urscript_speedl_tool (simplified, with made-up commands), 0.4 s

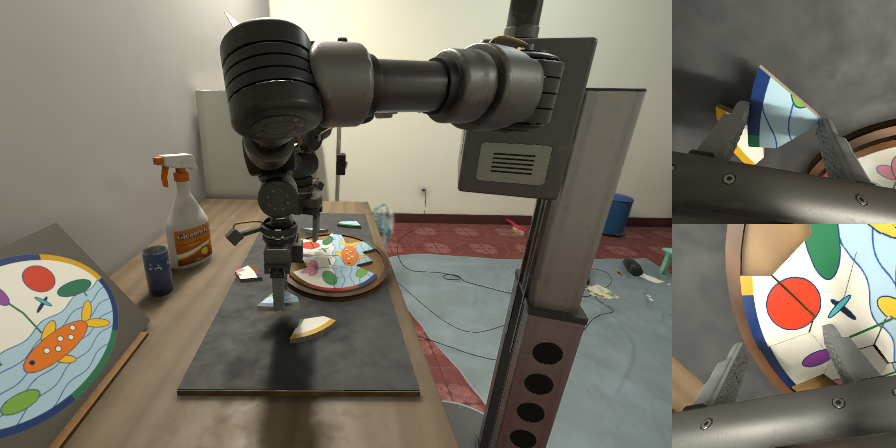R -91 377 936, 0 100 0, 95 1 -32, 75. L -103 376 614, -1 100 0, -6 0 100, 67. Camera 449, 1 34 94, 100 -2 0

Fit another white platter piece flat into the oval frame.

right: speedl(in_tool([0.158, -0.004, -0.002, 0.00, -0.01, -1.60]), a=5)
right: rq_move(82)
left: speedl(in_tool([-0.225, 0.183, -0.001, 0.00, -0.01, -1.18]), a=5)
left: rq_move(119)
